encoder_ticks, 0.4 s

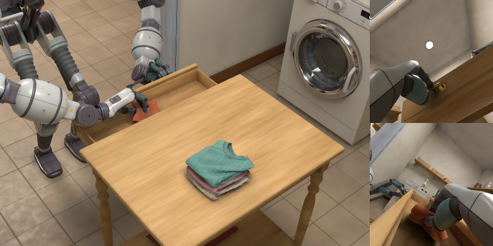R joints 129 39 -124 105 45 27 32, 669 76 765, 7 68 -73, 7 72 69, 3, tips 26 42 154, 29 67 155, 8 65 154. L joints 14 53 -30 118 -116 -71 137, 538 300 724, 100 1 0, 0 1 -100, 0, tips 20 -57 151, 30 -66 153, 5 -60 152. Torso joints 280. Base. Camera 1979 -773 2073, -58 47 -66, 61 79 3
3514,2492,632,3243,2554,2359,2412,3,26,42,154,29,67,155,8,65,154,2207,2653,1703,3389,730,1237,3602,0,20,-57,151,30,-66,153,5,-60,152,280,0,0,2048

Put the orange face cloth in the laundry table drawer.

3528,2495,614,3244,2543,2362,2427,0,26,84,136,29,41,142,7,52,148,2202,2657,1704,3394,728,1233,3601,0,26,-87,135,28,-45,144,7,-55,148,281,0,0,2048
